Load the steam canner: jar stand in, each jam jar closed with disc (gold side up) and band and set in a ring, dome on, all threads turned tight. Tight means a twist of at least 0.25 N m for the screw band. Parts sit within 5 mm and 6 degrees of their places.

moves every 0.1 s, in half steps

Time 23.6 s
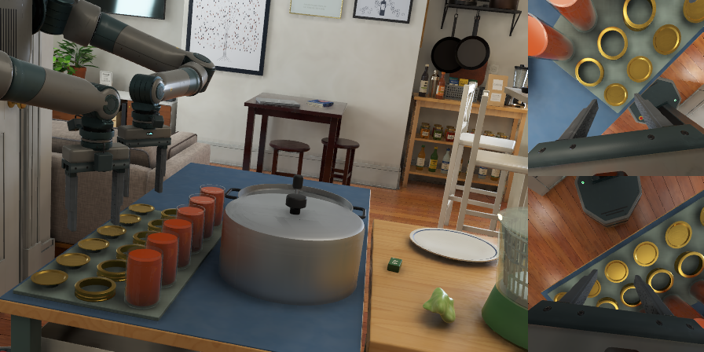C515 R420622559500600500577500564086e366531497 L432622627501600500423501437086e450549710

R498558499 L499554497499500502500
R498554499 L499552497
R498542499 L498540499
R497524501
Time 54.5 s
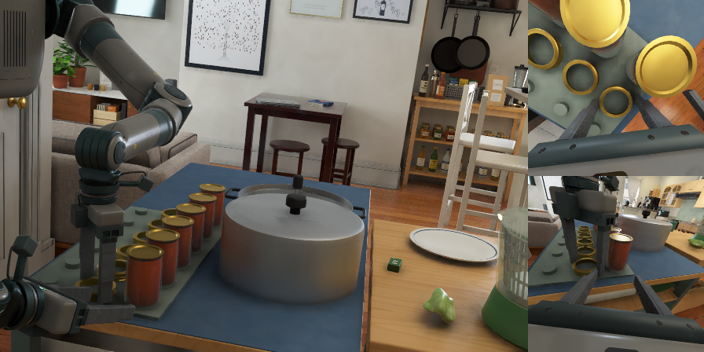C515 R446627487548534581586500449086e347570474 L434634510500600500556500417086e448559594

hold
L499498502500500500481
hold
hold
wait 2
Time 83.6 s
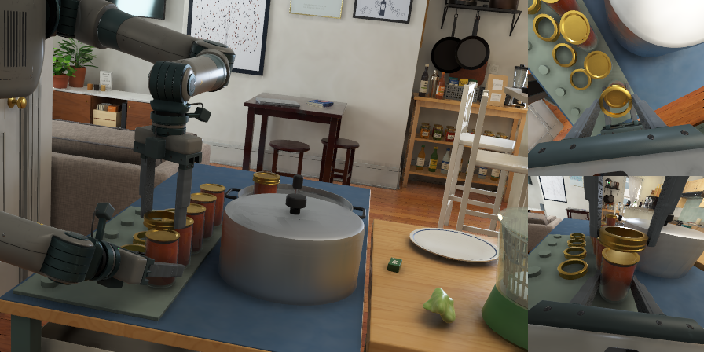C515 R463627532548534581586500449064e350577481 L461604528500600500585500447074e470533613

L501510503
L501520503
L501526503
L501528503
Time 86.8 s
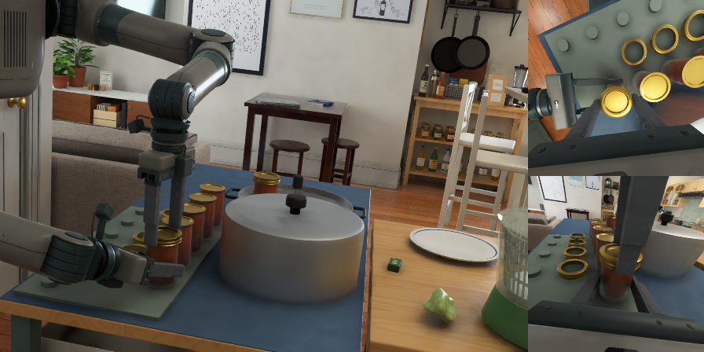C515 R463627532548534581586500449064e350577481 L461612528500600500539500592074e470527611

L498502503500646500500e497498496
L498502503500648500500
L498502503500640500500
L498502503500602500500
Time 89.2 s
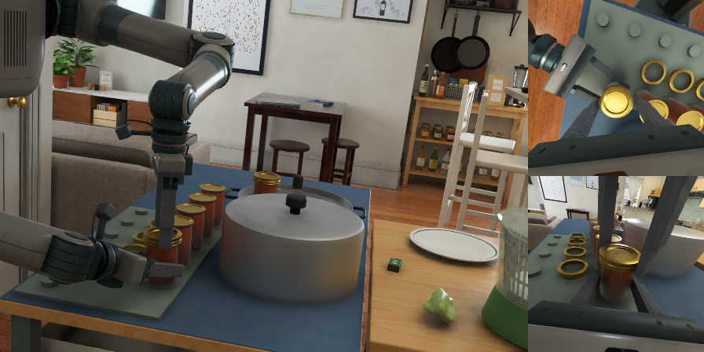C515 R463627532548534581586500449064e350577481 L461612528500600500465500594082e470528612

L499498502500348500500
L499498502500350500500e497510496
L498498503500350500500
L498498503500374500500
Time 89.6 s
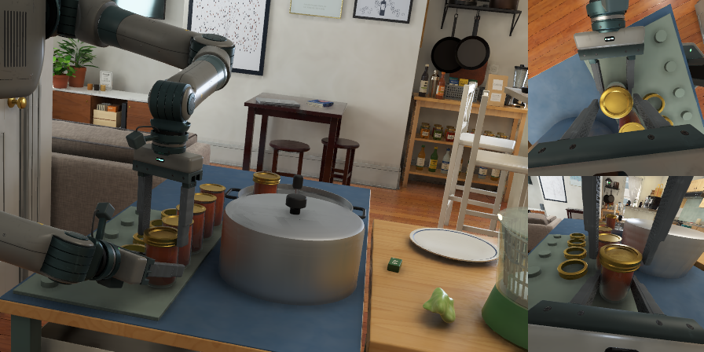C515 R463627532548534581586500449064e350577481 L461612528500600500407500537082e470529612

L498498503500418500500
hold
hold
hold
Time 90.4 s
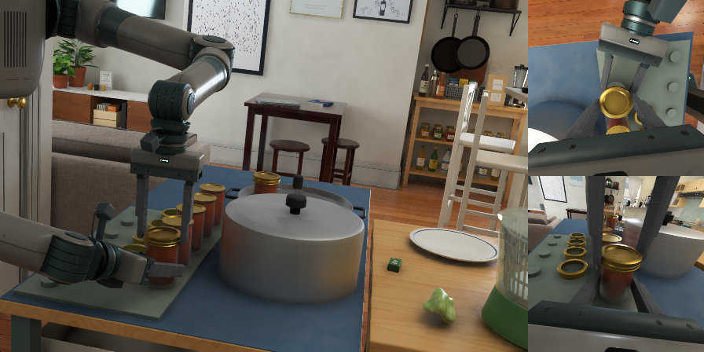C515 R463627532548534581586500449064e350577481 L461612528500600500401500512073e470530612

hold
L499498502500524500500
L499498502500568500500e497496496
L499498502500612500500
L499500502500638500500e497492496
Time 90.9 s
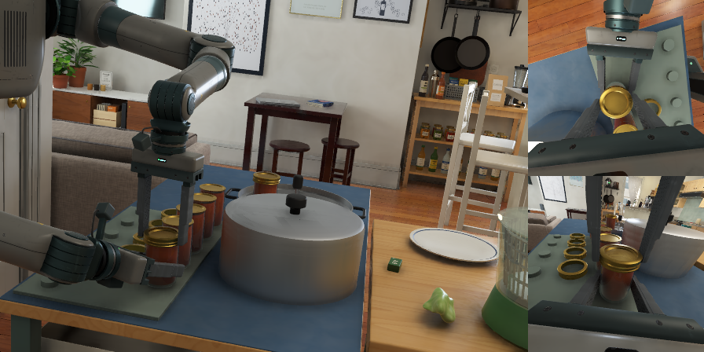C515 R463627532548534581586500449064e350577481 L461613528500600500408500539073e470530612

L499500502500646500500
L499500502500650500500
L499500502500650500500e498492492
L499500502498650499500
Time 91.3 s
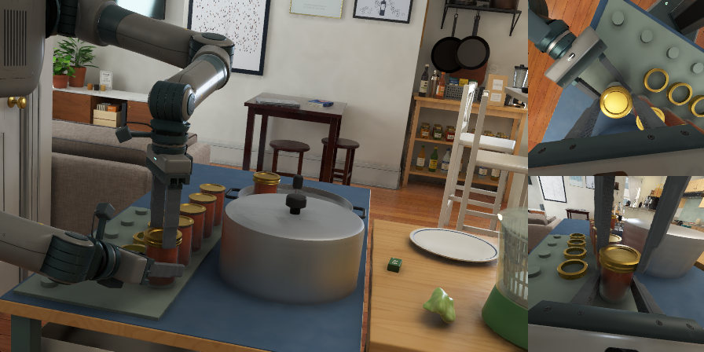C515 R463627532548534581586500449064e350577481 L461613528500600500465500594073e470528612

L499500502498650499500
L499498502498650499500e499494497
L499498502500652500500
L499498502500652500500
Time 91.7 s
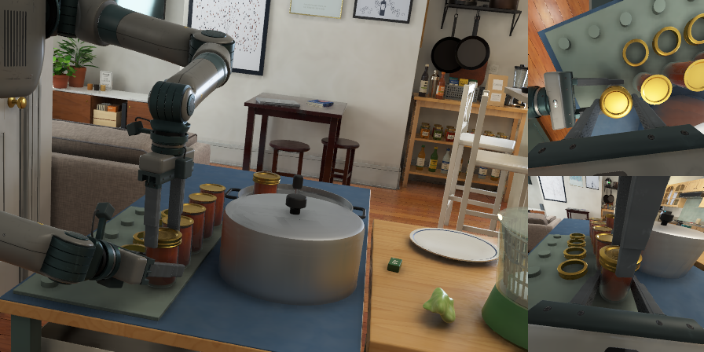C515 R463627532548534581586500449064e350577481 L461613528500600500546500589073e470527611

L499498502498652499500e499496497
L499498502498650499500
L499498502498626499500
L497498501500586500500
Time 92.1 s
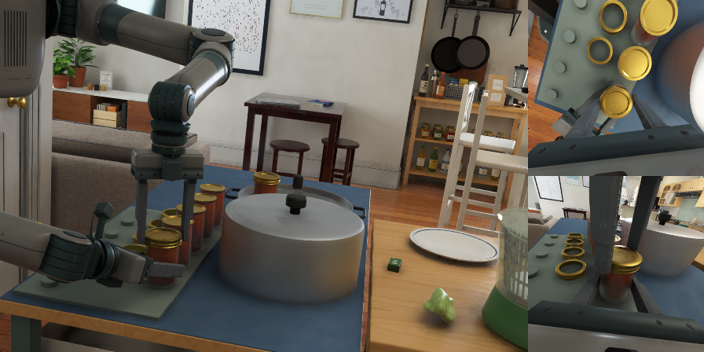C515 R464627532550535579585500447063e349577480 L461613528500600500595500530074e470526611

hold
L499500502
hold
hold
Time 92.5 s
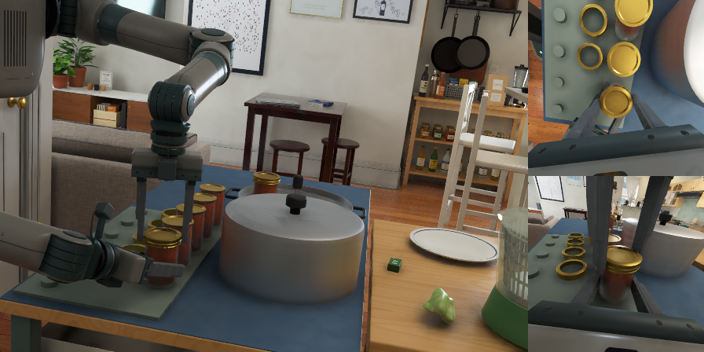C515 R463627532550535580585500447063e349577480 L461613528500600500599500513073e470526611

R496498503500496500522 L498500503500504500490
hold
R499498502
hold
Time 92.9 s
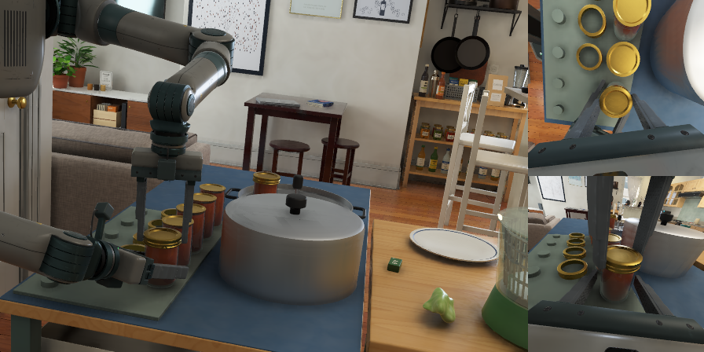C515 R463627532548535580586500448085e349577481 L461613528500600500599500511073e470526611

hold
L498496503
L499492502
L498478503
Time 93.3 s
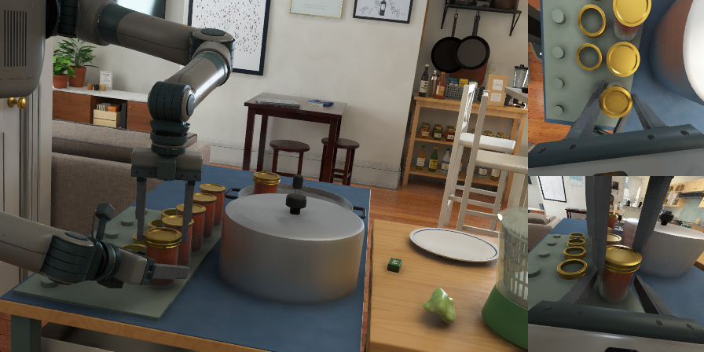C515 R463627532548534581586500449085e350577481 L461613528500600500599500511073e470526611

L499460502500496500500
L499432502498490499500e504460500
L498408503498482499500e506446501
Re509500505 L499384506500474500500e508434507
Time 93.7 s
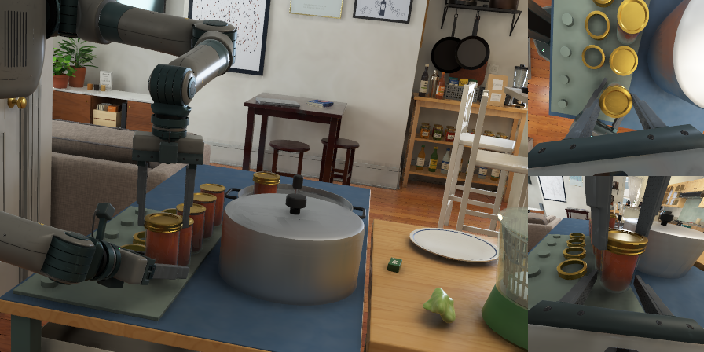C515 R463627532548534581586500449085e350577481 L461603528500600500599500517073e470521612

R496498503 L502368513500466500500e507426516
R492496502 L512362532500458500500e513424530
R485498506 L519366556500450500500e520426555
R471498507 L532382587500444500500e527434586
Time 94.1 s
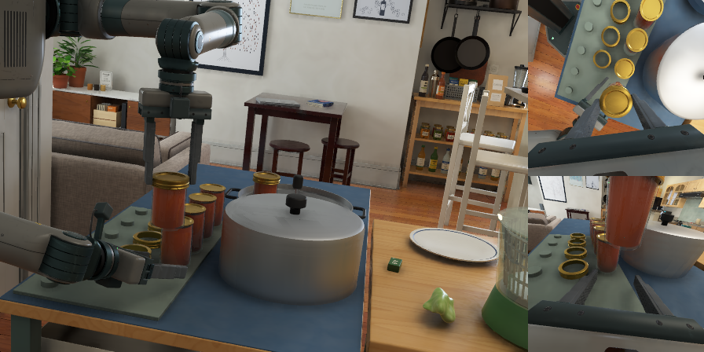C515 R463627532548534581586500449085e349577480 L462585532500600500593500536073e473509616

R458498509 L542400613500440500500e531444612
R455498507 L550420636500438500500e532458628
R461496508 L556436646500436500500e527464639
R475498504 L558450654502436501500e522476645
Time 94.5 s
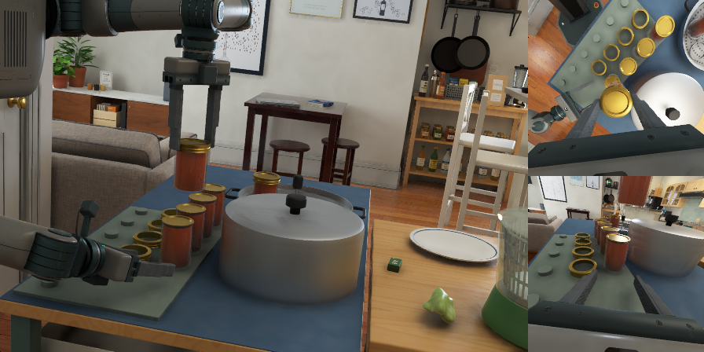C515 R457627533548535580586500449085e343577477 L470571550501600499576500565073e478501636

L559462657502436501500e514484650
L560472660501436503500e506492653
L560478660500436500500e498496650
L560482660500436500500e490502648
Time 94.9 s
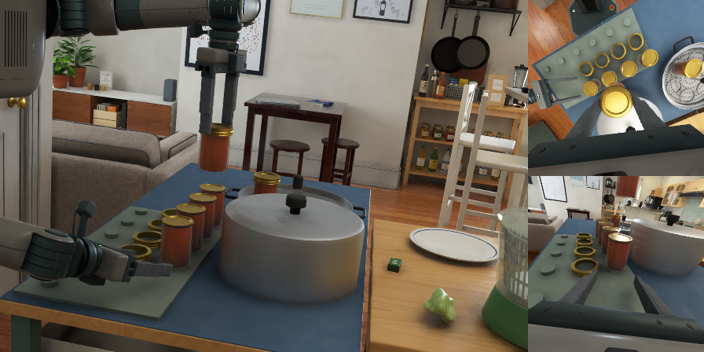C515 R455627533548535581586500449085e341577477 L481566578500600499545501589073e479498661

L560486660502436501500e482504646
L558492659502436501500e475510642
L558494659502438501500e468514638
L559498657500438500500e462518633
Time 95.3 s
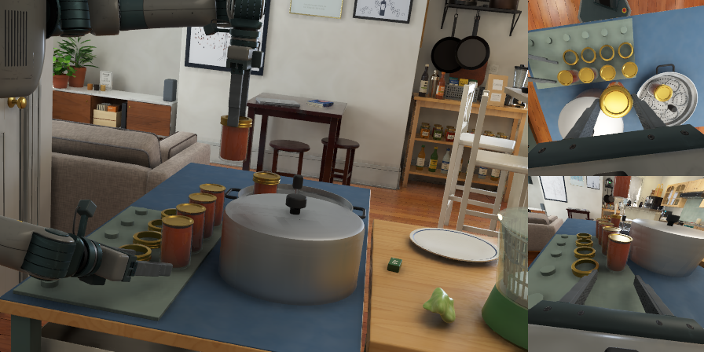C515 R455627533548535581586500449085e341577477 L491565603500600499511501599073e475499685

L558500659500438500500e456518627
L558504659500436500500e453518616
L557508656502436501500e451520608
L557514656502436501500e450522598
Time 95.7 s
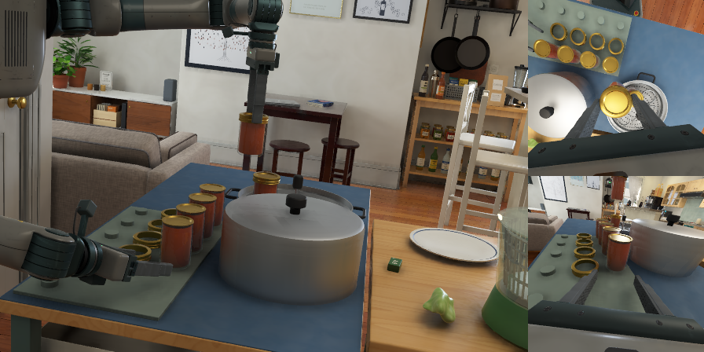C515 R455627533548535581586500449085e341577477 L500566629499600499476501597073e468503706

L558518654503436499500
L556524653501438498500
L556532650501438498500
L550544640500440500500
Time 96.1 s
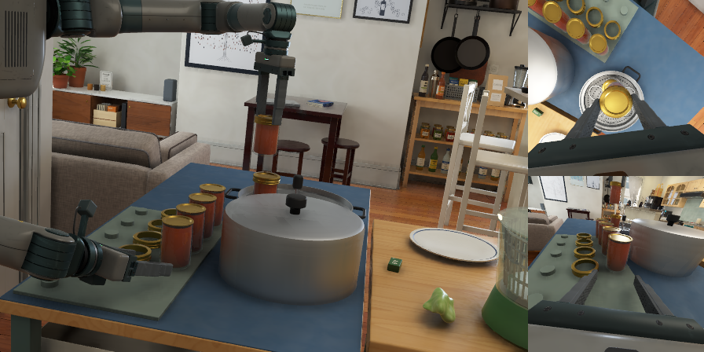C515 R455627533548535581586500449085e341578477 L510571653500600499444501583073e459507720

L546554627502442501500
L534552595502454501500
L521544565503466499500
L511526534501480498500
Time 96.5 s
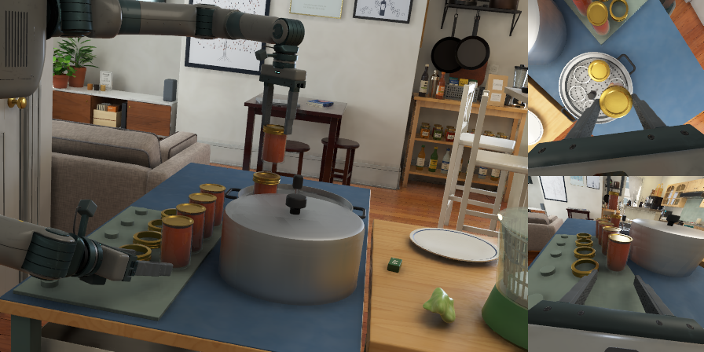C515 R455627533548535581586500449085e341578477 L516580668499600500426500567073e454511727

hold
hold
hold
L496494500
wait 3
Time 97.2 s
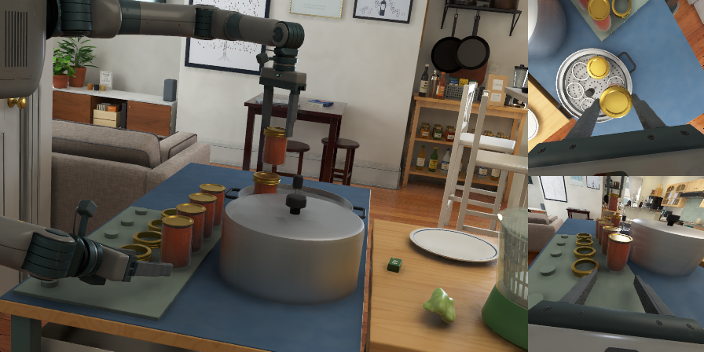C515 R455627533548535581586500449085e341578477 L516581670500600499424500565073e453512728

R495498497 L495492497
L493492496
hold
hold
L497494498
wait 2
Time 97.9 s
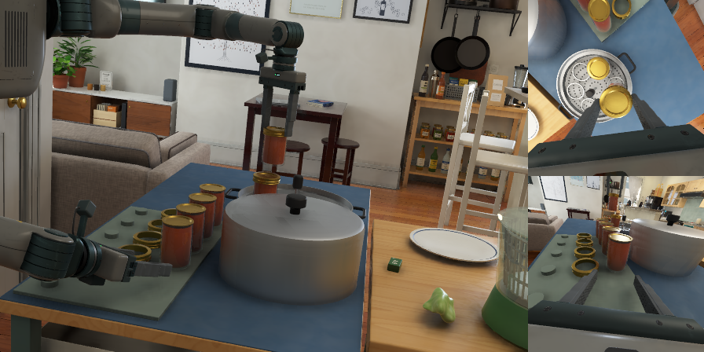C515 R455627533548535581586500449085e341578477 L516581669500600499424500565073e453511728

L497508498
L496526500
L497556501e508506491
L497582501e511512488
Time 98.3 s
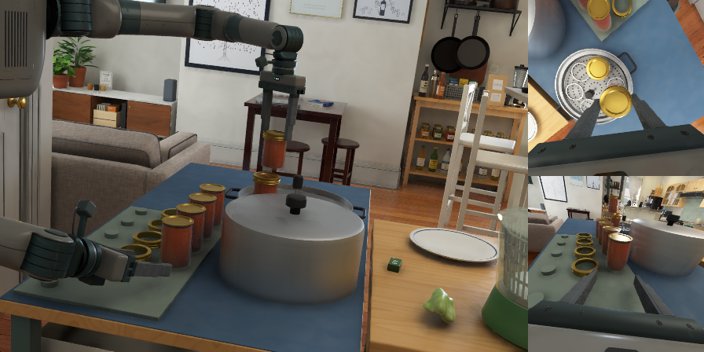C515 R455627533548535581586500449085e341578477 L516585669500600499424500565073e453512728

L498600499e513514485
L498606499
L497594501
L496576500
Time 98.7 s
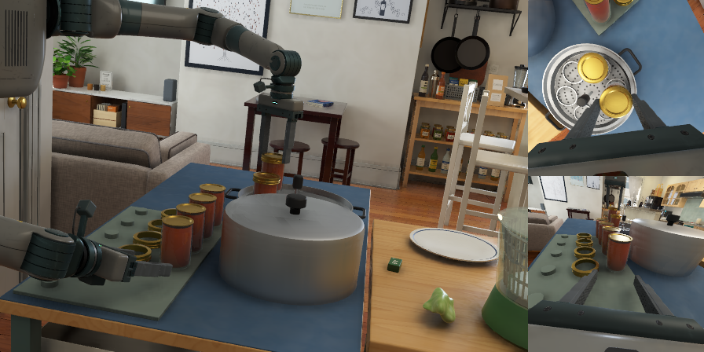C515 R455627533548535581586500449085e341577477 L516602669500600499424500565073e455515726

L496550500
R496496500 L496528500
hold
L496502500501500498513
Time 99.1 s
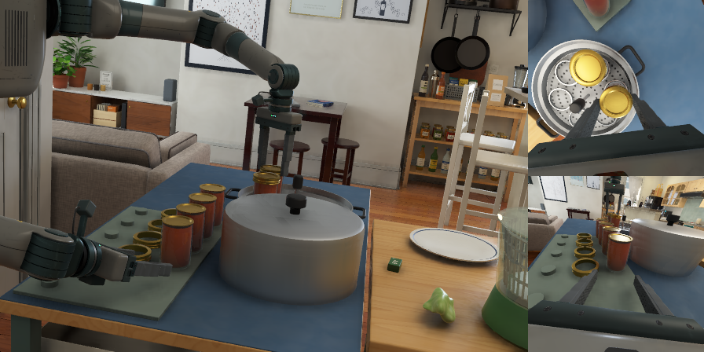C515 R455627533548535581586500449085e341577477 L516609669500600499424500565073e455517725

hold
L497500501500500500500
hold
L498498499
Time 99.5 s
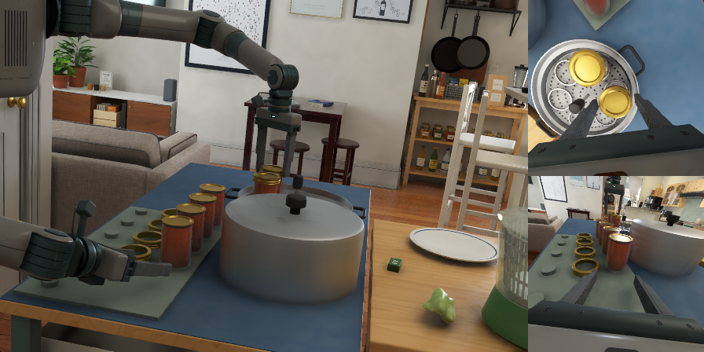C515 R455627533548535581586500449085e341577477 L516610669500600500424500565086e455517725

hold
hold
L493480496
L488462489
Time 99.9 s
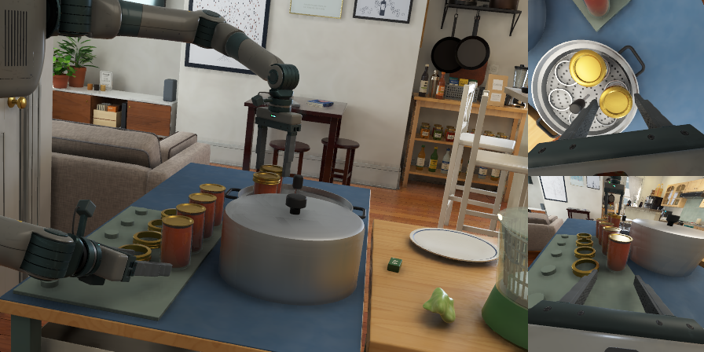C515 R455627533548535581586500449085e341577477 L516609669500600500424500565086e456517725

L474438465500492500500
L457426437500482500500
Re506500501 L435428404500458500500e517480478
L420440382502436501500e529482464
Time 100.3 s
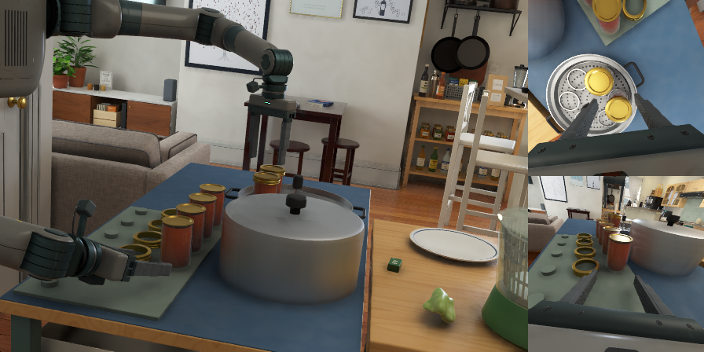C515 R455627533548535581586500449085e341577477 L509598658500600499416501554086e456515725

L410456370502418501500e538480448
L410468367501408503500
L410478367499402502500
L409484369499400502500
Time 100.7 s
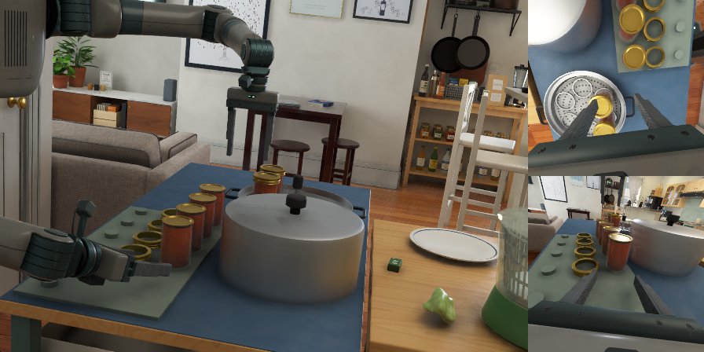C515 R455627533548535581586500449085e341577477 L496593637501600500400501507086e462512716

L407488368499400502500
L407490368499400502500e554494400
L406492365499398502500e554492388
L407496363499396502500e553492374
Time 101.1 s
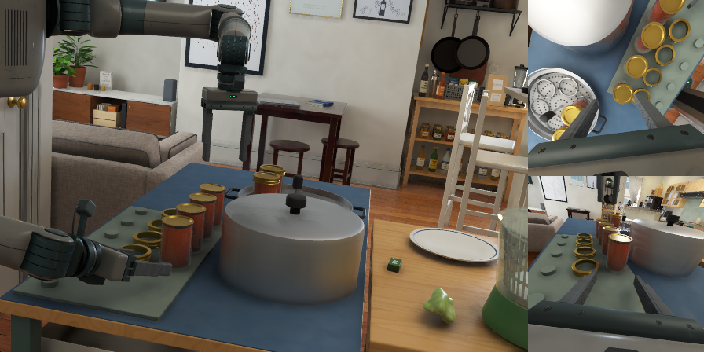C515 R455627533548535581586500449085e341577477 L482592616500600500411500454086e470511702

L405500362499396502500e549496363
L405500359499394502500e544500355
L405504359500394500500e538504350
L403512358500392500500e530512340
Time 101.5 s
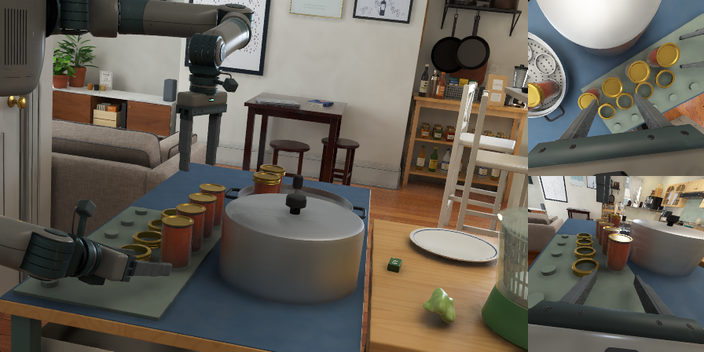C515 R455627533548535581586500449085e341577477 L467593594500600501451501413086e478510680

Re503508499 L401516357498390499500e520516333
L402522356497390501500e509524329
L403532358497390501500e498530332
L410550367497392501500
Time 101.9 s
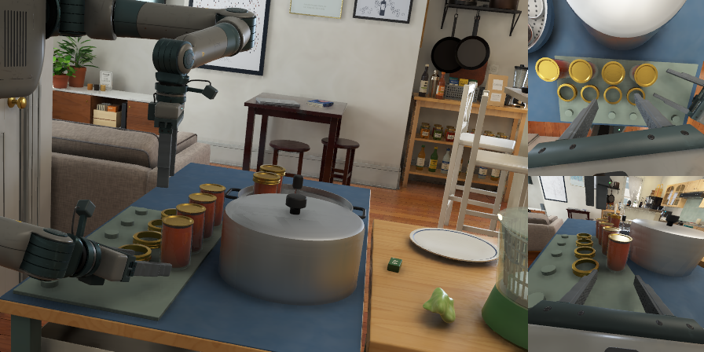C515 R455627533548535581586500449085e341577477 L452597570500600500510500400086e480513653

L419574383499398502500
L438600410498416499500
L455616441498436499500
L475610470498462499500e482576458
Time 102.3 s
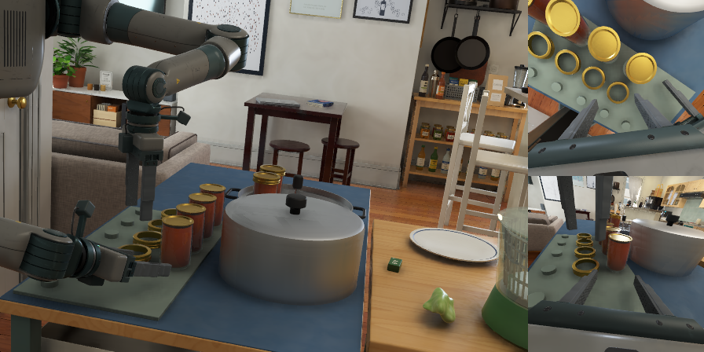C515 R455627532548534581586500449085e341577477 L443612556500600501552501415086e477524632

L490588490e487560482
L498554499e494532494
hold
hold
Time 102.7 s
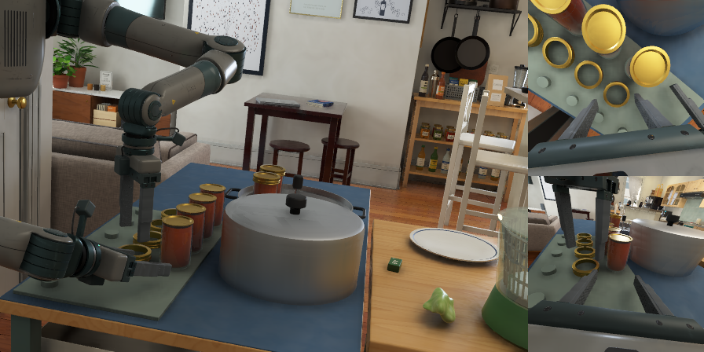C515 R455627533548535581586500449085e341577477 L442621555500600500556500417086e476531629

hold
hold
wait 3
L502500505
hold
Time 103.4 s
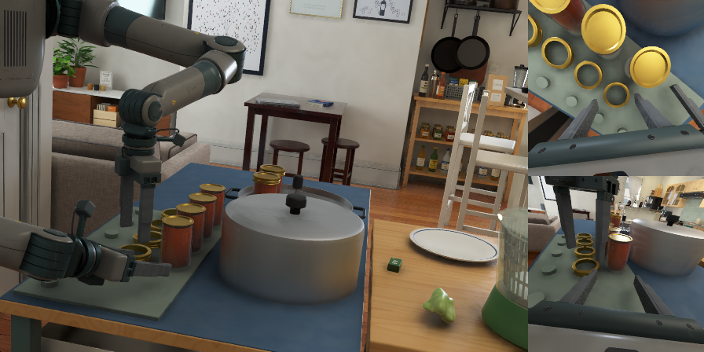C515 R455627533548535581586500449085e341577477 L442622555500600500556500417086e476531630

L502500505
hold
hold
hold
L500512500
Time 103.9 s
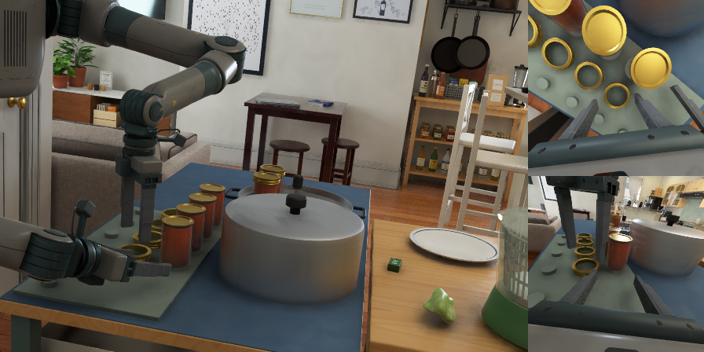C515 R455627533548535581586500449085e341577477 L443622555500600500556500417086e476531630

L498526499
L499548497
L497560496
L498558499
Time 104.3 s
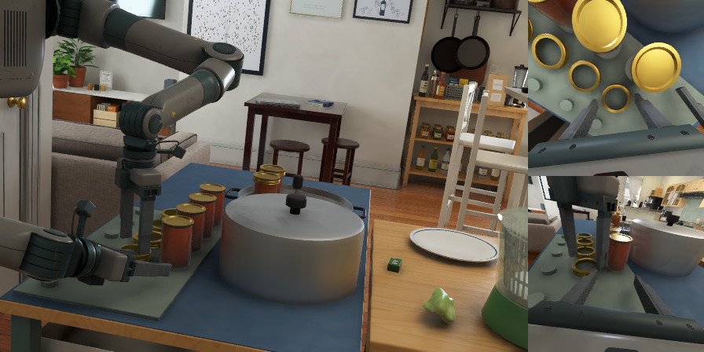C515 R455627533548535581586500449085e341577477 L443629555500600500556500417086e475535629

L499544502
L499524502
hold
hold
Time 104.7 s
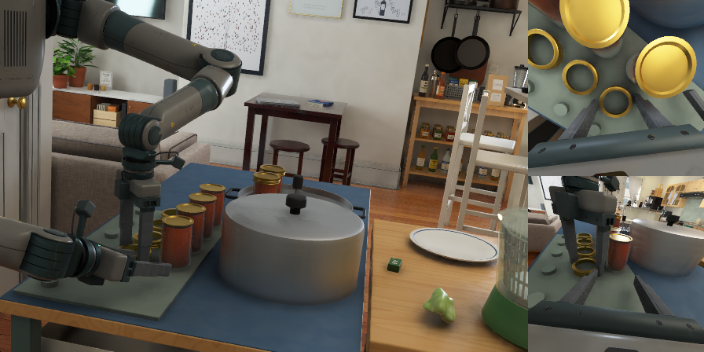C515 R455627533548535581586500449085e341577477 L443634555500600500556500417086e474539629

hold
L499498502500498500482
hold
hold
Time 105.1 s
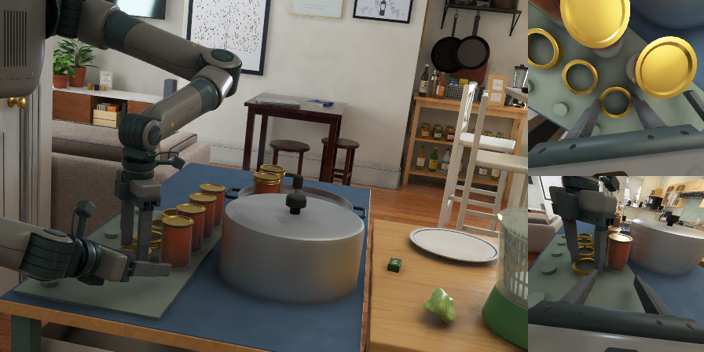C515 R455627533548535581586500449085e341577477 L443634555500600500557500418073e474539629

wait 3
L497494501
R500498504 L497486501
R506498515 L499460502
R514498528 L499432502e511454504
